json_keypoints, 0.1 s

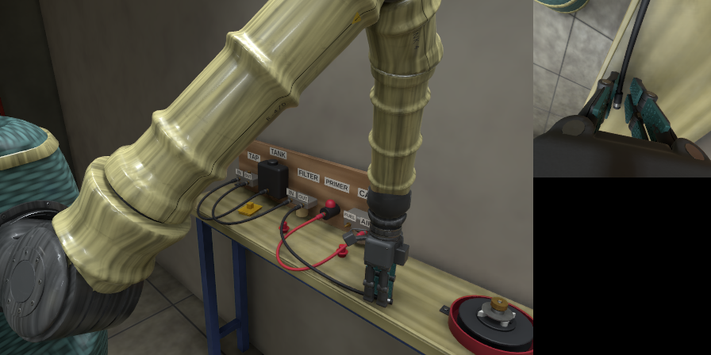R 581 -465 18, 0 0 -100, 100 -5 0, 21. Camera -135 -634 565, 79 50 -36, 53 -85 -2
{"arm": {"points": [581.0, -465.2, 138.4, 560.0, -464.3, 18.5, 601.1, -466.4, 18.4]}}

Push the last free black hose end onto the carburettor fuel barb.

{"arm": {"points": [581.1, -465.6, 135.9, 560.3, -464.7, 15.9, 601.4, -466.7, 15.9]}}
